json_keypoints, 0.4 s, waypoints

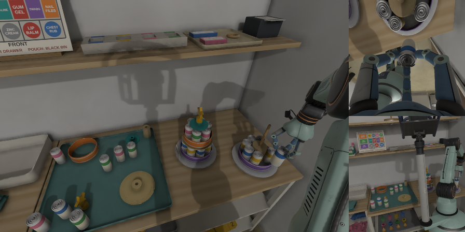R 286 -393 211, 0 12 -99, -83 -56 -7, 39, tips 0 -27 146, 24 14 146, -24 14 146. Base. Camera 51 178 730, 72 -29 -63, -37 -93 0
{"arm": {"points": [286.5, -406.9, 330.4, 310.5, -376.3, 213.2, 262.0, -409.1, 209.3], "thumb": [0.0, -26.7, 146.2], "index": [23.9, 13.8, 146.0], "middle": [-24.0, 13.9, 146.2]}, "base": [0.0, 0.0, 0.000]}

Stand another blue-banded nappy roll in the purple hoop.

{"arm": {"points": [365.4, -492.1, 335.6, 387.1, -469.0, 217.7, 347.2, -488.2, 215.0], "thumb": [0.0, -17.7, 143.1], "index": [12.3, 7.8, 141.3], "middle": [-11.8, 6.2, 141.3]}, "base": [0.1, 0.1, 0.000]}
